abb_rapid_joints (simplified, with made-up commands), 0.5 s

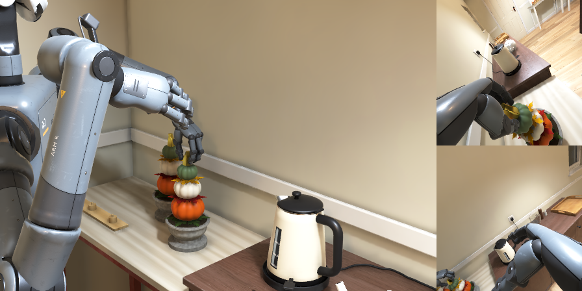R joints 18 52 43 132 -85 98 -104, 360 -201 622, 12 84 -53, 97 -20 -10, 96, tips 17 -13 122, 29 106 123, 6 107 125, -18 107 121. L joints 48 113 -66 111 137 -43 -56, 460 436 302, -2 1 -100, -68 73 2, 29, tips 17 -24 123, 26 -71 125, 6 -69 124, -14 -42 56. Torso joints 744. Base. Camera 355 -1151 833, 12 95 -29, 99 -13 1
T_ROB_R: MoveAbsJ [18.2,52.2,43.2,131.5,-84.6,98.2,-104.2], v10, fine, tool0;
T_ROB_R: g_MoveTo 96.0;
T_ROB_R: Set_thumb [16.9,-12.7,121.9];
T_ROB_R: Set_index [29.1,106.0,123.5];
T_ROB_R: Set_middle [5.6,107.0,124.6];
T_ROB_R: Set_ring [-18.0,106.8,121.1];
T_ROB_L: MoveAbsJ [48.1,113.5,-66.5,111.1,137.4,-42.5,-56.0], v10, fine, tool0;
T_ROB_L: g_MoveTo 29.3;
T_ROB_L: Set_thumb [17.2,-24.1,123.3];
T_ROB_L: Set_index [25.7,-71.2,124.6];
T_ROB_L: Set_middle [5.6,-68.6,124.1];
T_ROB_L: Set_ring [-13.5,-42.3,56.4];
Set_torso [743.9];
Set_base [0.0,0.0,0.0];

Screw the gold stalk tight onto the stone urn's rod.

T_ROB_R: MoveAbsJ [18.2,52.1,43.4,131.6,-84.6,98.3,-104.2], v10, fine, tool0;
T_ROB_R: Set_thumb [16.8,-12.7,121.9];
T_ROB_L: MoveAbsJ [33.9,122.5,-60.9,127.9,97.5,-19.1,7.3], v150, fine, tool0;
T_ROB_L: g_MoveTo 30.7;
T_ROB_L: Set_thumb [17.3,-23.1,123.3];
T_ROB_L: Set_index [25.6,-70.8,124.6];
T_ROB_L: Set_middle [5.6,-70.3,124.4];
T_ROB_L: Set_ring [-13.5,-41.3,60.4];
